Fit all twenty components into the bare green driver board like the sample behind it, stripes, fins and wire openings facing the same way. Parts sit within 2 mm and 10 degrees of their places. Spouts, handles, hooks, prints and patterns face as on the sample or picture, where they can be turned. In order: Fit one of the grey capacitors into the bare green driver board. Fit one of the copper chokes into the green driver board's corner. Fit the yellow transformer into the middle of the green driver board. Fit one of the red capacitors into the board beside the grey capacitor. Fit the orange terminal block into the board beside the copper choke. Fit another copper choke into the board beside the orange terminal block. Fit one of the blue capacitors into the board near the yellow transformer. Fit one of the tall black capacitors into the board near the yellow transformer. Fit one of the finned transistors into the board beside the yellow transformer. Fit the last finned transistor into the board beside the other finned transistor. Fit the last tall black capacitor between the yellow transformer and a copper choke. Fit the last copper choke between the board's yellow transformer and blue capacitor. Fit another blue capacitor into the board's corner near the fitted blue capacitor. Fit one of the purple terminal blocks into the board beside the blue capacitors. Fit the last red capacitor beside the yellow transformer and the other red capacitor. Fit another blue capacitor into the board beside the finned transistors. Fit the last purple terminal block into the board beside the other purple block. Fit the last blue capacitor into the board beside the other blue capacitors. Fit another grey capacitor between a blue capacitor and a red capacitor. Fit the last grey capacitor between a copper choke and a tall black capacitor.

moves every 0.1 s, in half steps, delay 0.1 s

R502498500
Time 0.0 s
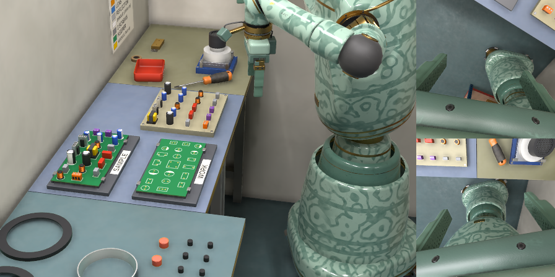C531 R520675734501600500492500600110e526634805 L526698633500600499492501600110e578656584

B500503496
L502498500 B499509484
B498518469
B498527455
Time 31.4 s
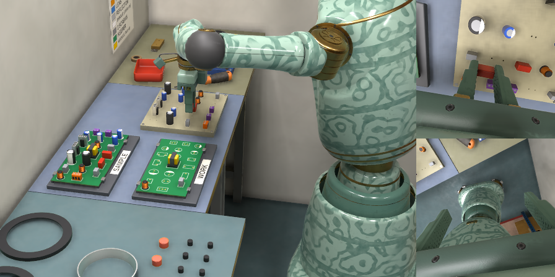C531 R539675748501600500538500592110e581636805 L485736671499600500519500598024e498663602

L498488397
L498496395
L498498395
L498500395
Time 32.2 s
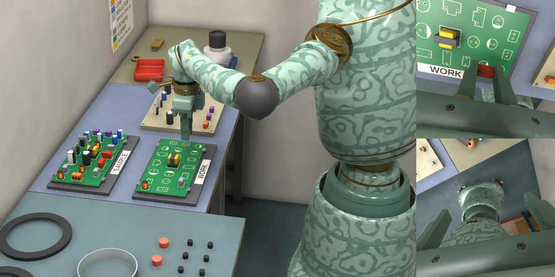C531 R539675748501600500538500592110e581636805 L484734627500600500519500598024e527677568

L497506403
L496510413
L497516429
L499520446
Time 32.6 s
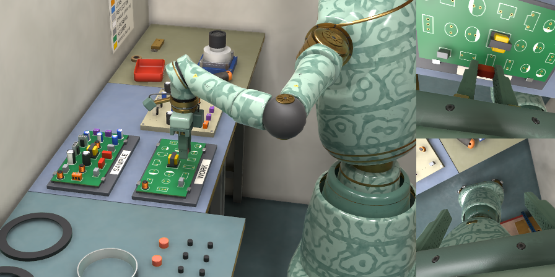C531 R539675748501600500538500592110e581636805 L483737609500600500519500598024e540683562

L499520468
L499518486e510512499
L501510494
hold
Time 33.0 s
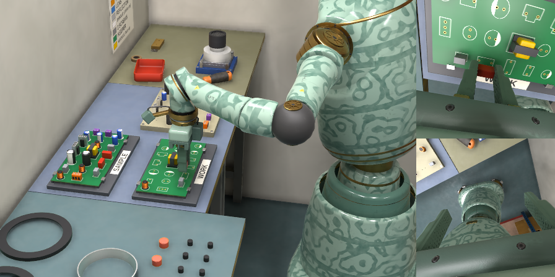C531 R539675748501600500538500592110e581635805 L483740604500600499519501598024e542685562

L502500500
hold
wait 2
L500510500
L500520500
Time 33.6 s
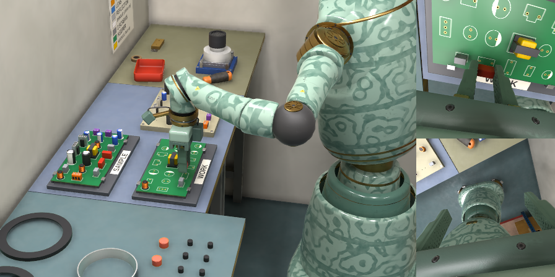C531 R539675748501600500538500592110e581636805 L483740604500600499518501598024e542685562

L502520500
L502516500
L502512500
L500510500
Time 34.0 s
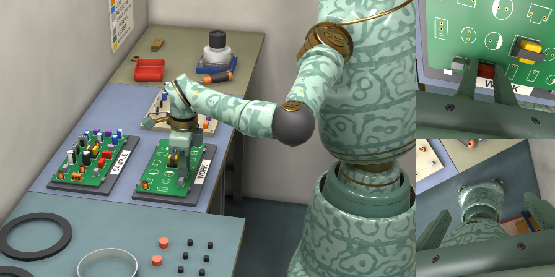C531 R539675748501600500538500592110e581636805 L483745604500600499518501598024e542685562

hold
hold
hold
L500502500500500500510
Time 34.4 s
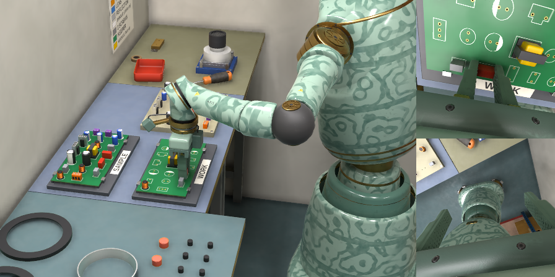C531 R539675748501600500538500592110e581636805 L483745604500600499519501598024e542685562

L500498500
hold
L502492500
L502480500
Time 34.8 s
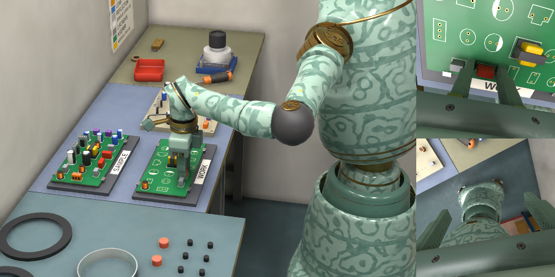C531 R539675748501600500538500592110e581636805 L483745604500600499519501598034e542685562

L502468502
L506456521
L510452543
L515468572
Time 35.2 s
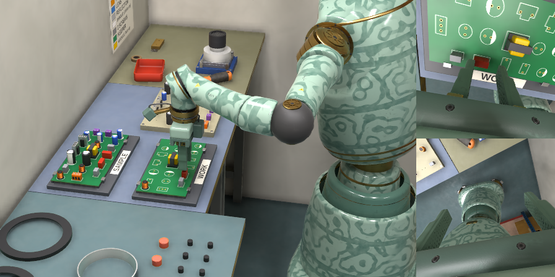C531 R539675748501600500538500592110e581636805 L484736609499600499518501598034e540683562

L519488592
L520498600
L520500602
L522500605
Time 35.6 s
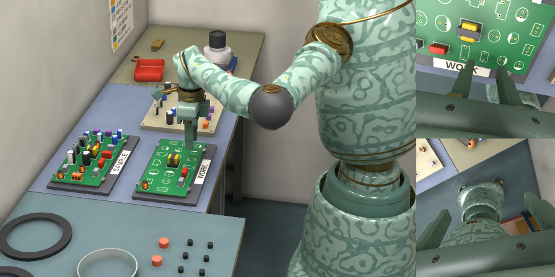C531 R539675748501600500538500592110e581636805 L488735629499600499519501598034e527676568

L522500603
L522500603e426460563
L522504603e427462573
L519508594e434470576
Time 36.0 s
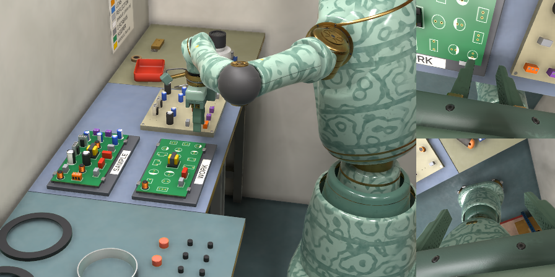C531 R539675748501600500538500592110e581636805 L492736652499600499519501598034e510668583

L516514584e445478573
L514520566
L511526547
L505524529
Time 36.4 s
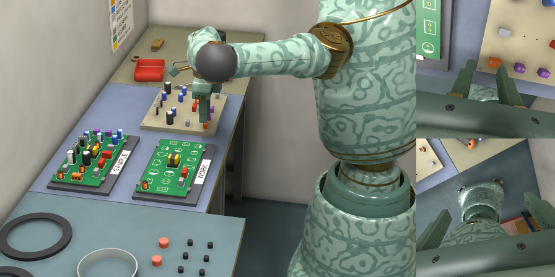C531 R539675748501600500538500592110e581636805 L495740666500600499519501598034e500665597

L501518512
L502510504
hold
hold
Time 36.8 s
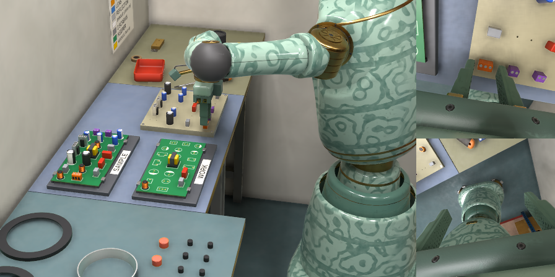C531 R539675748501600500538500592110e581636805 L496743668500600500519500598034e499666598

hold
L500508500
L500518500
L500518500
L500512498
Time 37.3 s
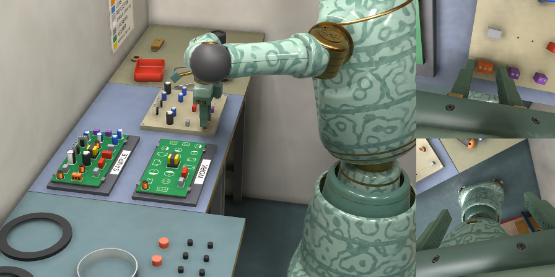C531 R539675748501600500538500592110e581636805 L495745668500600500519500598034e499668599

L502506498
hold
hold
L500500500500500500467
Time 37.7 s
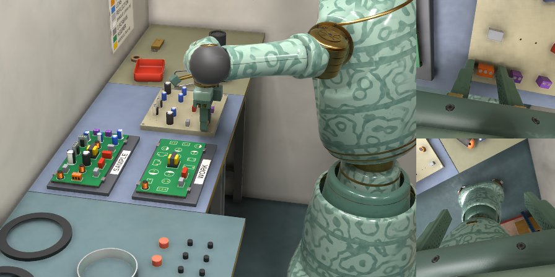C531 R539675748501600500538500592110e581636805 L496746668500600500519500598034e499669599

hold
hold
hold
L500496500
L500482500
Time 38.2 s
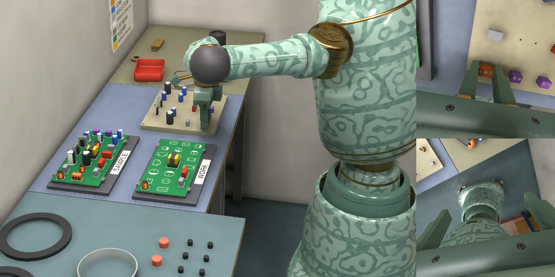C531 R539675748501600500538500592110e581636805 L495746668500600500519500598021e499668599

L501466494500502502500
L495452473500514500500
L483448448500526500500
L473460421500538500500
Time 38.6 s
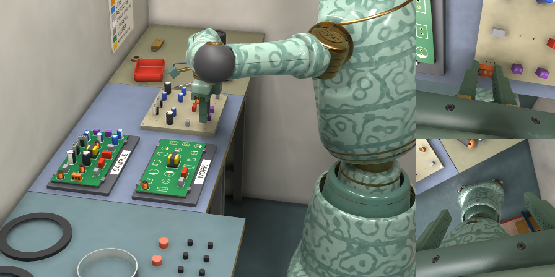C531 R539675748501600500538500592110e581636805 L494737662499600500528500596021e503666592

L469476403500548500500
L468490394498552500500
L468496394498552500500
L466500394498552502500
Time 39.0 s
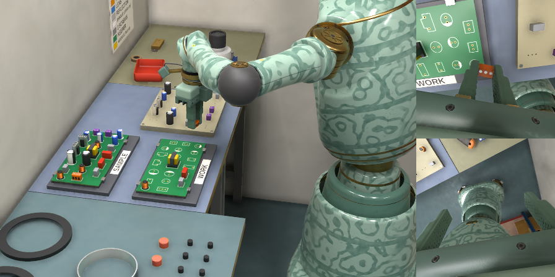C531 R539675748501600500538500592110e581636805 L487734641500600501561500579021e518672575

L464500394498552502500
L466500392498552500500
L466500392498552500500
L466502392498552502500
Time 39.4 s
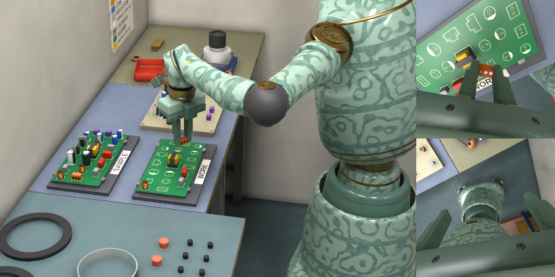C531 R539675748501600500538500592110e581636805 L479734618500600501586500551021e531678566

L466504394498552502500
L469506403498552502500e527516491
L472510413498552502500e519514494
L477516429498552502500e510512499
